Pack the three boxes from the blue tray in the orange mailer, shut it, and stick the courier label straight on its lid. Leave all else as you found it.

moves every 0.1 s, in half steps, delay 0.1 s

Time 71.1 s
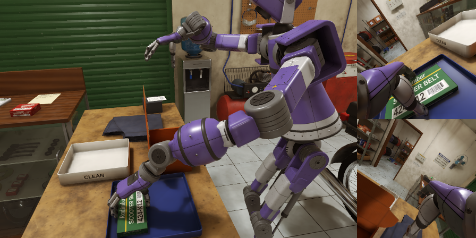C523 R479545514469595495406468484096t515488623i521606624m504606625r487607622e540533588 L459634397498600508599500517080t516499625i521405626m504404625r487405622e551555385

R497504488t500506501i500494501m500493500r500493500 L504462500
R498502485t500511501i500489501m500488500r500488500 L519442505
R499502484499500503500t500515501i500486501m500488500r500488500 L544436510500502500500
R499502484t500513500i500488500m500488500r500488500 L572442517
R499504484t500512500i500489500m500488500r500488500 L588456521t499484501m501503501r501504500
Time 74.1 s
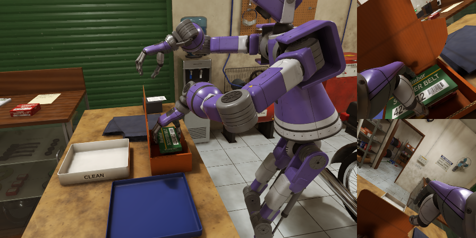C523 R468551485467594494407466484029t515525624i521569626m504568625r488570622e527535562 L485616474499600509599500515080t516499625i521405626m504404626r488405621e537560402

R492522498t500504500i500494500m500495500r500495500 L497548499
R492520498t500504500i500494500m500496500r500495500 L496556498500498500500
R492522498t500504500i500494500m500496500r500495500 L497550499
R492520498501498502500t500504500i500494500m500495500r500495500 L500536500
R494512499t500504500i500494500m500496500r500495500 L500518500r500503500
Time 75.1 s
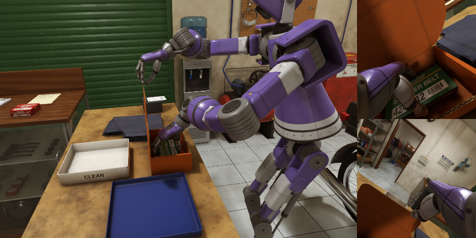C523 R465558484466594494408466483000t515538624i521551625m504554625r488554622e527539561 L484630473499600509599500516079t516499625i521405626m504404626r487405622e539567405

R498514501500502500500t500505500 L500492500t500501500i500499500m500499500r500499500
R498516501t501509497i499494498m500498499e501502502 L500478500t500501500i500499500r500498500e493484497
R500514500t502522490i499487495m500494497 L501464497t500501500i500498500m500498500r500498500
R504510500t503526487i498484493m500493496 L505450481t500501500i500498500m500497500r500497500
R511512503t502516494i499489496m500496499 L511440460t500506500i500495500m500494500r500494500
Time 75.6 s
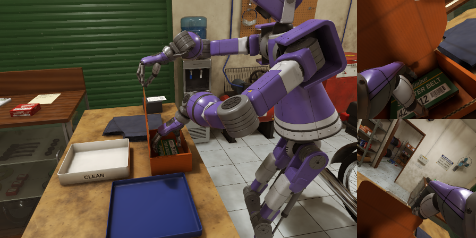C523 R465561484466594495408465484000t514544623i522551625m504549624r488551622e527540561 L485624473499600509599500516084t516501625i521403626m504403626r487403622e538564404

R521514503498500501500t501505498i497496498m501500500 L514434442502498499500t500506500
R529518505499500503500t500494502i496502501m501502502 L512434429504496500500t500505500i500497500
R537524507499500506500m500501501 L515446413513494499500e558452419
R542532507499500510500t500495501i500499500 L514466402520490497500e575454416
R544548506498502513500t500495501 L515474394522486498500e590456421
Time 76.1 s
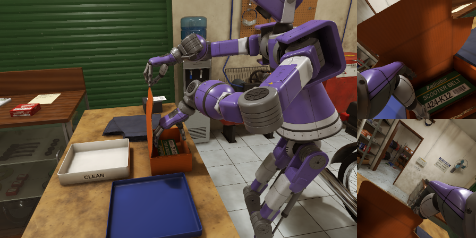C523 R472562485461592493410460485000t514548622i522551626m504549623r488551622e529542565 L489608455498599515598499520095t516508624i521399626m504397626r487397622e547554387

R542564507497502518500t500495500m499502502 L515478392522486498500t499501500
R535580507497500521500r500496500 L513478396522488498500
R526584505498500523500e523560519 L512482406521488496500
R518578503498500523500t500496501i500499500e523554511 L509482424518490498500
R508570502498500523500i501500500m499503502e523552507 L508488448512492500500
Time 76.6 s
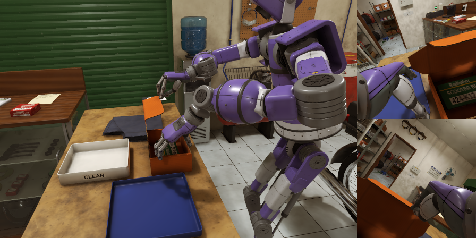C523 R481577487443581491420442487000t513546620i523550626m503549624r488548622e534555570 L493602428497594535595491530096t515509624i521400626m504397626r487397622e572542370

R498560501497500518500t499496501e518544503 L504496472
R493548500497498514500e513532499
R493530500i500501500r500504500 L497500499500500500500
R497512499501500502500i500501500m500502501
Rr500503500
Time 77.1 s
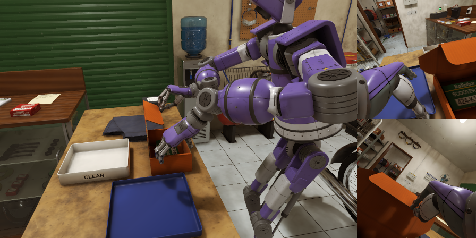C523 R480588487433573488428432488000t513544621i524551626m502551625r488549622e538564571 L493601423496592538594490533096t515509624i521400626m504397626r487397622e578539368

Rt500504498i499496498m500499499
R498504501500500500500t500508497i498493498m500498499
Rt500508497i498493498
Rt499500500i498498499m501500500 L500502500
Rt500497502i499500500m501501501
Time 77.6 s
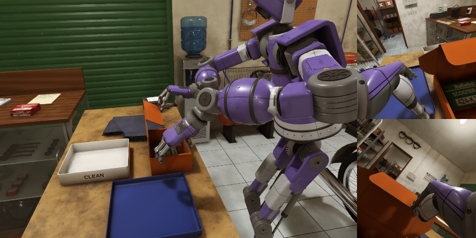C523 R481588487433573489428432488000t512546620i523549625m502551625r488551622e538564571 L493601423496592538594490533096t515509624i521400626m504397626r487397622e578539368

Rt500497501 L500502500
hold
Ri500499500
Rm500499499
R500494500501500497500 L499500498502500499500t500494500i500501499m500504499r500505500
R504478500502500492500t500500501 L496498498
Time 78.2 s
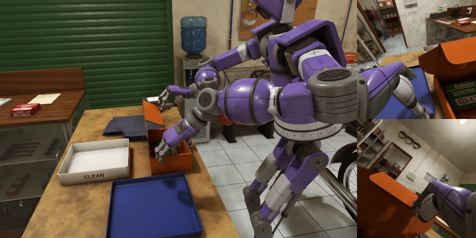C523 R481588487433573489428432488000t512543621i522550626m503551626r488551622e538564571 L494601423496592538594490532095t515509624i521400626m504397626r487397622e578539368

R506462501502500487500i499499500 L494496494504498500500t500495500m500505500
R504450500503500482500 L494496494504496500500t500495500m500506501r500505500
R497440499503500479500e478450495 L495496491504496500500t500494500m500506500
R489436497503500479500i500498499r500496500e477444493 L495496491504496500500i500495498m500505500r500505500
R483438503500502481500t501501500m500499500r500500499e483450496 L491496489507496500500t500495500i500492498m500505500r500505500
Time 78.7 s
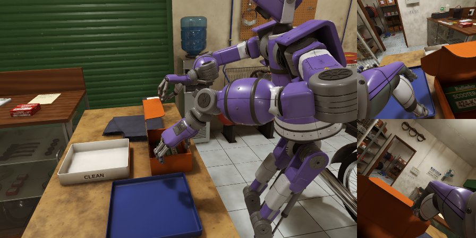C523 R481576487444583490419444486000t512543622i522549625m503551625r488551622e535557571 L492600422496591542593488534078t515499624i521405627m504406625r487405622e578539368

R484448512495502480500i500499500r500501500 L491494489507496500500t500495500m500505500r500505500
R484458524490502480500m501498499r500502500 L490494487509496499500t500495500i500493498m500505500r500505500
R482472532486504481500i500501500 L491492489509496499500t500495500m500505500r500505500
R479482539481506481500 L490492487507494500500t500495500m500505500r500505500
R478494544480506479500 L488492488507494500500t500496500m500505500r500505500
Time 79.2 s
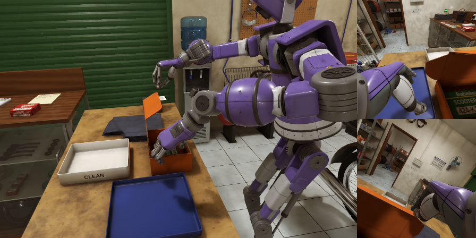C523 R477565492460590485409459492000t512542622i522548625m504551626r488551622e533547574 L490599419495588548592485537072t515492624i521396625m504414625r487413622e579538368

R476506548481506477500 L486494490509496499500t500496500m500505500r500505500
R474514549481504477500t501501499e523500537 L485494491509496499500t500496500m500505500r500505500
R473520552479506478500e525502536 L485494491509494499500m500505500r500505500
R474520554479506478500t500501499 L485492491509494499500t500497500m500505500r500505500
R475520551479506478500 L483492496507496500500t500497500m500505500r500505500
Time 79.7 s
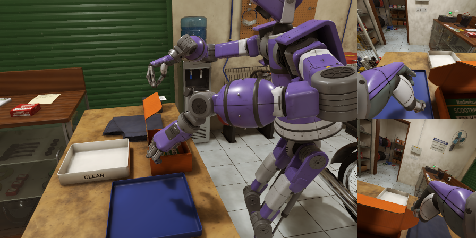C523 R471568505479593469402479503000t512542622i522547625m504551625r488551622e539548584 L486596416493583555590482540062t515486624i521396625m504422625r487421622e579538368

R472520550479506478500 L478492499507496500500t500497500m500505500r500505500
R473528547479506478500 L475494501506496499500t500497500m500505500r500505500
R472534543482506478500 L475494501506496499500t500497500m500505500r500505500
R471542537482506478500i500502501 L478494502507496500500t500497500m500505500r500505500
R468552529480506479500 L478494502507496500500t500497500m500505500r500505500
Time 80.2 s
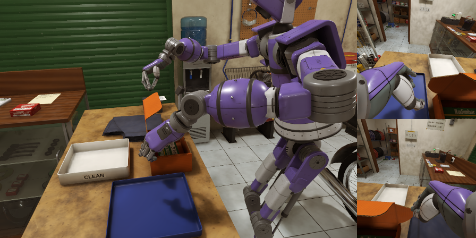C523 R465575517496588452401501510000t511541622i521547624m504551625r488551622e544550589 L480594417491580560588478542054t515482624i521396625m504429625r487429622e575539369

R470564521480506479500 L482496502504496500500t500497500m500505500r500505500
R470566516483504480500 L485496502t500497500m500505500r500505500
R474558511485504483500 L486496504503498501500t500497500m500505500r500505500
R480546510489504486500e492512484 L486496504504498500500t500497500m500505500r500505500
R489528505493502493500e495504491 L489498502t500497500m500505500r500505500
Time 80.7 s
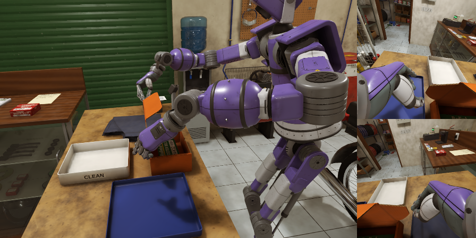C523 R458590521509578438403522513000t512542622i522549625m504551625r488551622e543557585 L475593417489577563587477544046t515478624i521396625m504437625r487436622e572541370

Rt500501500 L496498500t500497500m500505500r500506500
R500502500i500499499 Lt500497500m500505500r500506500
Lt500497500m500505500r500506500
Lt500496500m500505500r500506500
Lt500496500m500506500r500505500
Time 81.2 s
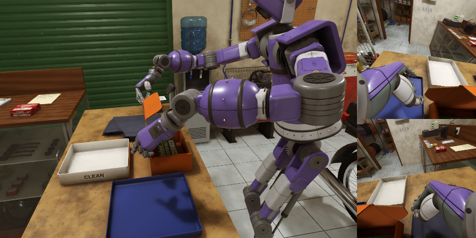C523 R457592521511577437404524512000t511541622i521547625m504551625r488551622e542557584 L474593418489577563587476544038t515474624i521396625m504445626r487445622e571541371

Lt500496500
Lt500496500
Lt500496500
Lt500496500
Lt500496500
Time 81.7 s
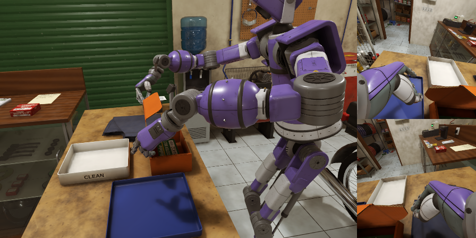C523 R457592521511577437404524513000t511541622i521547624m504551625r488551622e542557584 L474593418489577563587476544029t515468624i521396625m504450626r487449622e571541371

Lt500496500
Lt499496500
Lt499496500
Lt500496500
Lt500496500
